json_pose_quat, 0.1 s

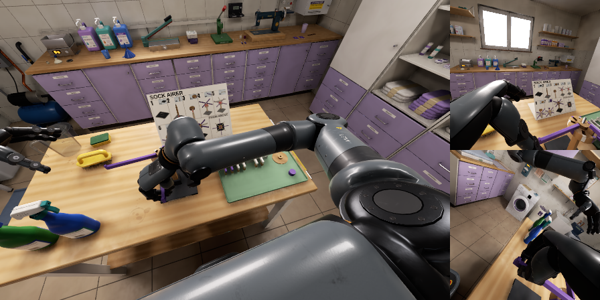R 361 81 271, -1 2 -100, 6 100 2, 5, tips 16 37 124, 24 58 125, 6 58 124, -14 43 56. L 539 334 378, 7 -69 -72, -99 7 -16, 96, tips 17 13 122, 29 -106 123, 6 -107 125, -18 -107 121. Base. Head -20 52. Camera 121 -25 716, 58 -21 -78, -34 -94 0
{"right": {"position": [0.361, 0.081, 0.271], "rotation": [0.003, -0.028, -1.000, -0.008], "gripper": 0.005, "thumb": [0.016, 0.037, 0.124], "index": [0.024, 0.058, 0.125], "middle": [0.006, 0.058, 0.124], "ring": [-0.014, 0.043, 0.056]}, "left": {"position": [0.539, 0.334, 0.378], "rotation": [0.220, 0.611, -0.697, 0.304], "gripper": 0.096, "thumb": [0.017, 0.013, 0.122], "index": [0.029, -0.106, 0.123], "middle": [0.006, -0.107, 0.125], "ring": [-0.018, -0.107, 0.121]}, "base": [0.000, 0.000, 0.000], "head": [-0.350, 0.900]}

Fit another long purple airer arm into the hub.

{"right": {"position": [0.361, 0.081, 0.267], "rotation": [0.003, -0.028, -1.000, -0.009], "gripper": 0.000, "thumb": [0.019, 0.052, 0.119], "index": [0.023, 0.048, 0.121], "middle": [0.006, 0.051, 0.120], "ring": [-0.013, 0.042, 0.057]}, "left": {"position": [0.539, 0.333, 0.378]}}
